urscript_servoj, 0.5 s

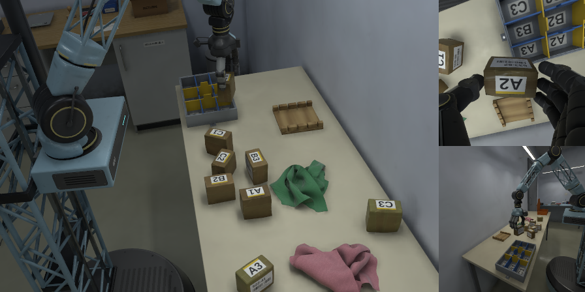R joints -28 32 21 108 -16 41 -19, 507 445 207, 0 2 -100, 22 97 2, 87, tips 0 -58 176, 30 52 178, 0 53 178, -30 52 178. Torso joints 557. Camera 502 -1017 1019, -3 79 -61, 100 -4 -9
servoj([-0.4843, 0.5635, 0.3738, 1.8922, -0.2783, 0.7220, -0.3336])
rq_move(109)
set_thumb([0.000, -0.058, 0.176])
set_index([0.030, 0.052, 0.178])
set_middle([0.000, 0.053, 0.178])
set_ring([-0.030, 0.052, 0.178])
set_torso([0.557])

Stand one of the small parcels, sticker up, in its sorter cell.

servoj([-0.6357, 0.7411, 0.4257, 1.6403, -0.3609, 0.8233, -0.4255])
rq_move(133)
set_thumb([0.000, -0.048, 0.176])
set_index([0.030, 0.046, 0.178])
set_middle([0.000, 0.046, 0.178])
set_ring([-0.030, 0.047, 0.178])
